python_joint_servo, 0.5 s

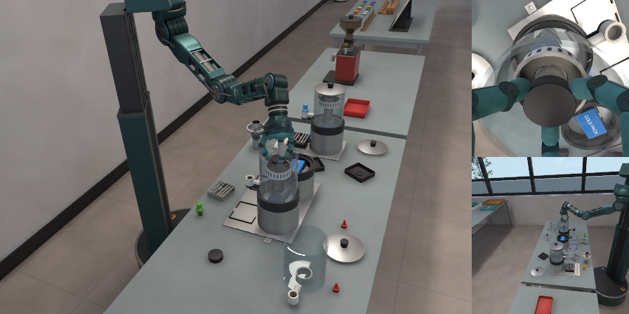R joints 53 56 61 -23 -83 -147, 410 -514 280, 0 0 -100, 0 100 0, 42, tips 0 -30 151, 24 14 151, -26 15 151. Torso joints 711. Base. Camera 214 -1625 1008, 4 84 -54, 100 -8 -5
arm.servo_j([0.930, 0.980, 1.057, -0.398, -1.455, -2.574])
arm.gripper.move(0.042)
arm.move_thumb(0.000, -0.030, 0.151)
arm.move_index(0.024, 0.014, 0.151)
arm.move_middle(-0.026, 0.015, 0.151)
torso.move(0.711)
base.move(0.000, 0.000, 0.000)

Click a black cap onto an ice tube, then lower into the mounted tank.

arm.servo_j([0.931, 0.990, 1.072, -0.397, -1.477, -2.584])
arm.gripper.move(0.048)
arm.move_thumb(0.000, -0.033, 0.151)
arm.move_index(0.027, 0.016, 0.151)
arm.move_middle(-0.029, 0.017, 0.152)
